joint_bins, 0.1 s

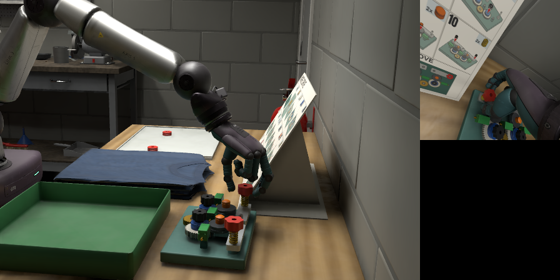R joints 13 39 1 76 -4 30 3, 697 -122 80, -2 0 -100, 97 -23 -2, 38, tips 15 20 124, 24 73 126, 7 73 125, -10 40 64, -21 39 59. Torso joints 566. Base. Camera 733 -1094 412, -11 97 -24, 99 11 2

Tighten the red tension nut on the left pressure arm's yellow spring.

146 139 153 116 131 145 85 102 128 128 128 128 128 128 128 128 128 128 128 128 128 128 128 128 128 128 128
